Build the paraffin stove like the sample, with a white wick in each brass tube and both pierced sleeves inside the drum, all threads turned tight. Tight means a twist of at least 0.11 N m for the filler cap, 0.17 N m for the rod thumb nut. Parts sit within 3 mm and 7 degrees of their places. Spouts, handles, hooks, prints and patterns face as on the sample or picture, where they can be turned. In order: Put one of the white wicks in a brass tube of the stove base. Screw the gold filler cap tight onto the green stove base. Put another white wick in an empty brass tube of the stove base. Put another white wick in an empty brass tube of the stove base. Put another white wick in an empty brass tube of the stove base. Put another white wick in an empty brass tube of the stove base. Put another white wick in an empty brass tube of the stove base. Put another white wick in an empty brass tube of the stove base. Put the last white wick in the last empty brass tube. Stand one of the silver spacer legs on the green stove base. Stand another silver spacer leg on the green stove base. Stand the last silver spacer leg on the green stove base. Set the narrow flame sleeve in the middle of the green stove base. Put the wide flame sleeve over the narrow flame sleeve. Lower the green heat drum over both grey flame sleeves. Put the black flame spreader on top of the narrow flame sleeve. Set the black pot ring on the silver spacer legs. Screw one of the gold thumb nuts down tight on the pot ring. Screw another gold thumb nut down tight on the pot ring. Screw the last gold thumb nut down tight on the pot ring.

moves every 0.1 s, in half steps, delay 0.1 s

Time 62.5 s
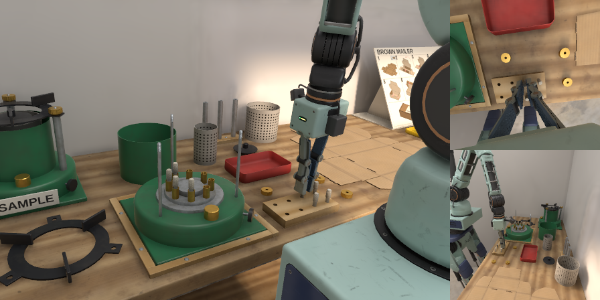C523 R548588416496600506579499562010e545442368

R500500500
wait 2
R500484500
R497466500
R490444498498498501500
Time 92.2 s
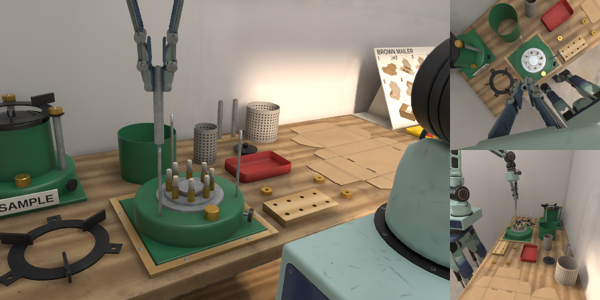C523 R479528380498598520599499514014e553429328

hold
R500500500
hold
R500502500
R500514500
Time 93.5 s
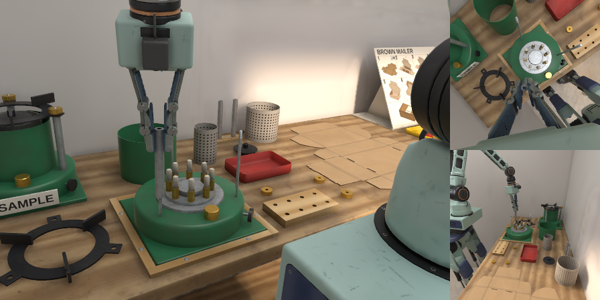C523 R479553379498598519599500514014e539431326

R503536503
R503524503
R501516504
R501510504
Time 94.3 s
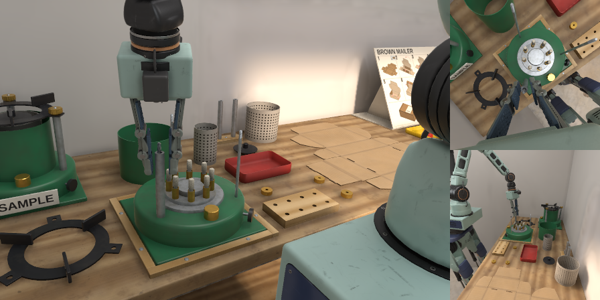C523 R479562380498598520599499513027e531434326

hold
hold
R499482498
R499458498
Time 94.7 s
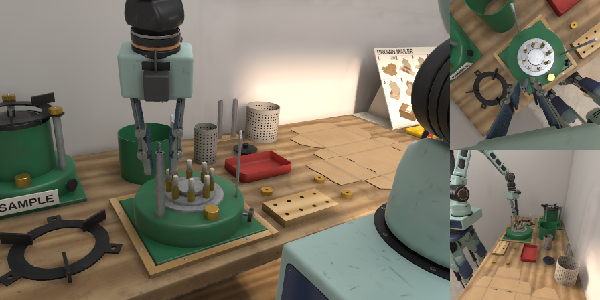C523 R479562380498598520599499514027e531434326

R500428500
R501410502
R502412509
R504430523500500500504
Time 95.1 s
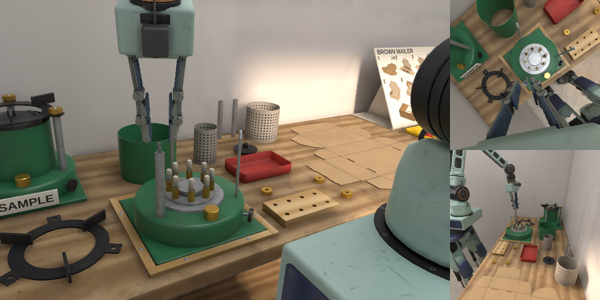C523 R479545380498598520599500514027e543430326

R509466555500502500500
R515496587
R519510604502504499500
R520512608503504500500
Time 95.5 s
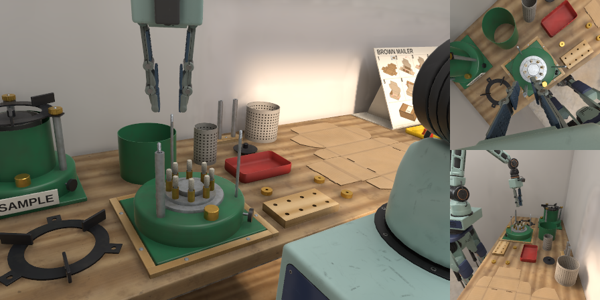C523 R482539394498598520599500512031e544430328

R522514611503504500500
R521514610503504500500
R521514610506502501500
R521512610506502501500e450530546
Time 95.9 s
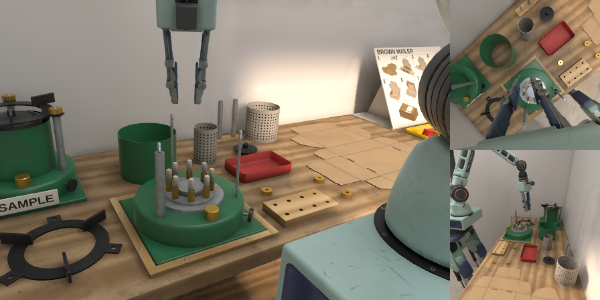C523 R486542418499598521600499509031e532434335

R520512608503504500500
R520514608503504500500
R521514610
R521512610504502502500
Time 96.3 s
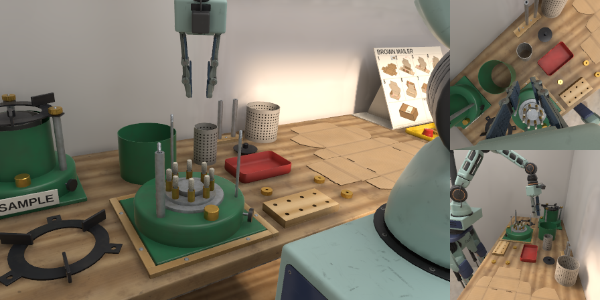C523 R491545441499598522600499507031e522442348

R520514608506504501500
R521514610
R520514608503502500500
R520514608503504500500
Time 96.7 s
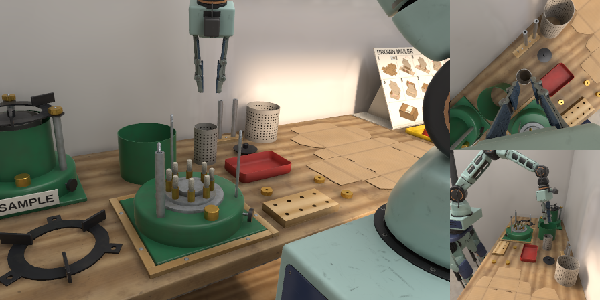C523 R496548465500597523600499505031e517452365

R518514610504504502500
R517514608504504502500
R519514604
R514522595503502500500
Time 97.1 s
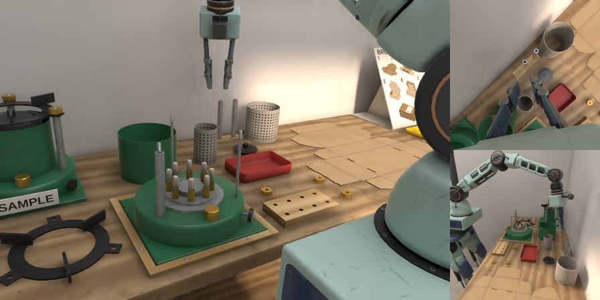C523 R501551489500597524600499502031e519468385

R508546566
R504568536
R500572516
R498564504
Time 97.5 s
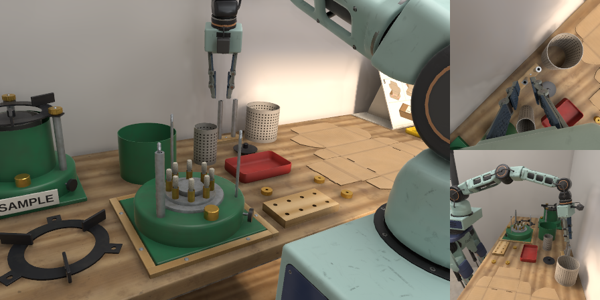C523 R503563501500597524600500501031e523486398

R500546500503500500500
R499528498503500500470
R499514498
hold
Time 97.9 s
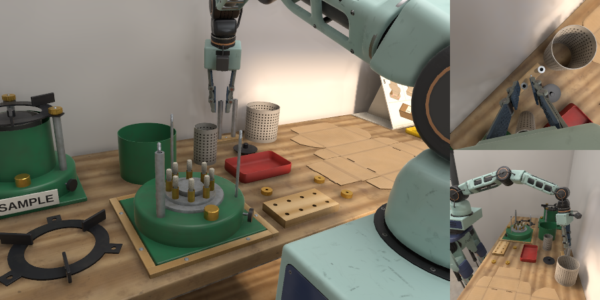C523 R503572501500597526600500501024e522488399

R500502500
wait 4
R500502500
hold
hold
R500486500
R500466500
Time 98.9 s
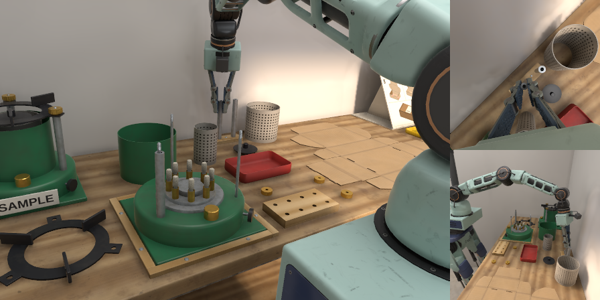C523 R503572501500597526600500501014e521488399

R499434498
R497416490e499468486
R491424464
R483444436
